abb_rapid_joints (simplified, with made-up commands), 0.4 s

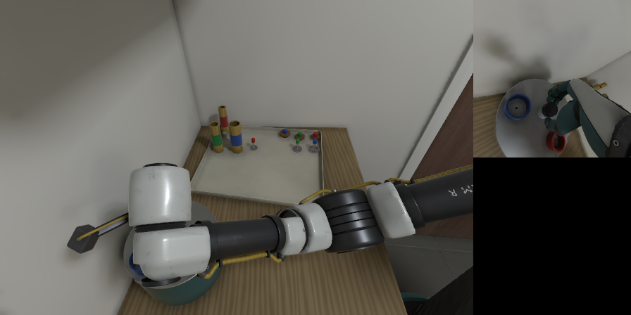R joints 53 36 69 -10 -105 65, 512 -605 908, 0 1 -100, -5 -100 -1, 33, tips 10 23 124, 25 69 125, 5 72 125, -11 43 57, -22 42 51. Torso joints 239. Base. Camera 520 -283 1325, -39 -63 -67, -80 59 -9
MoveAbsJ [53.1,35.5,68.8,-10.4,-105.4,65.2], v10, fine, tool0;
g_MoveTo 32.6;
Set_thumb [9.8,23.1,123.8];
Set_index [25.4,69.0,124.8];
Set_middle [5.1,72.5,124.9];
Set_ring [-10.5,43.1,56.6];
Set_little [-22.1,41.5,51.2];
Set_torso [239.4];
Set_base [0.0,0.0,0.0];

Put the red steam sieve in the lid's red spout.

MoveAbsJ [56.7,35.5,68.2,-11.9,-107.4,62.8], v60, fine, tool0;
g_MoveTo 40.7;
Set_thumb [14.2,19.3,123.9];
Set_index [24.5,75.4,124.8];
Set_middle [6.0,74.5,124.9];
Set_ring [-10.4,40.7,64.6];
Set_little [-21.8,40.6,57.8];
Set_base [0.0,0.1,0.0];
